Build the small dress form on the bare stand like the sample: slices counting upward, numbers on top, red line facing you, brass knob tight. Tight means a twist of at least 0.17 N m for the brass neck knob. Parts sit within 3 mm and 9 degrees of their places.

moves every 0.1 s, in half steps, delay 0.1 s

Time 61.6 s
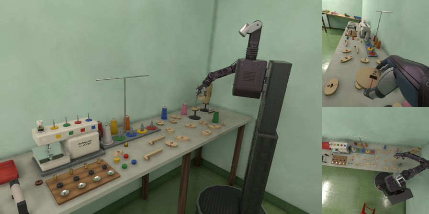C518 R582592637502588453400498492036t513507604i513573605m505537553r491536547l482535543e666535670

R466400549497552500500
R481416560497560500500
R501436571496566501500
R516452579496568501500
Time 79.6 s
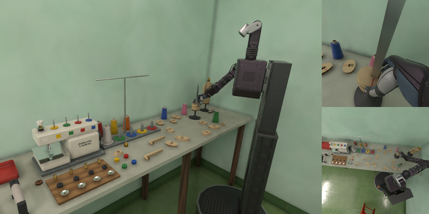C518 R583621670459587473442498581034t513511605i513578606m505538552r491536547l482535543e664539670

hold
R499502498
hold
R499502498502500499500t500510499i500491501
Rt500503500i500497501
R499500498503500497500t500499500i500501500
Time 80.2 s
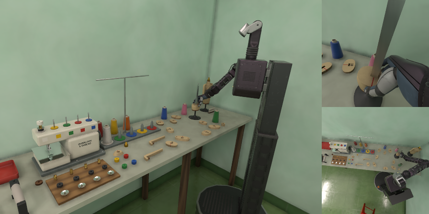C518 R583622670459587473442498581034t514511605i514578606m505538552r491536547l482535543e662539670

Rt500497500i500502500
R500496500t500495500i500504499
R515480508500498500500t499485500i500508498m500499504r500499503l500500501
R536464516498496501500t498487500i499506499m500498506l500498505
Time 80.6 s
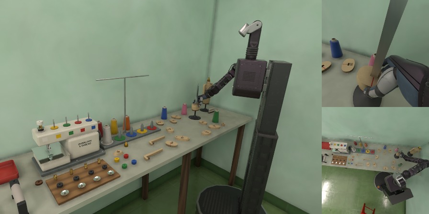C518 R583622670460588474442498581039t514508605i514581606m505538552r491536547l482535543e662539670

R554454513498486501500t499492499i499501500m500499507r500498506l500499503
R562456501498472501500i499496501m500500505r500500503
R557472474498456501500m500500504r500501503l501499502
R544494448500444500500m500500502r500500502l501499503
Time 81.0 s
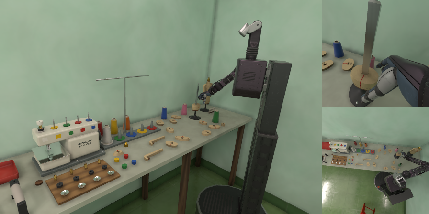C518 R593614672463588470434498575052t513496605i513585605m505536560r491534552l481534546e676534666

R530518425500434500500r500500502
R520534411500430500500
R510542403500428500500r500499501l500500501
R506544401502430499500
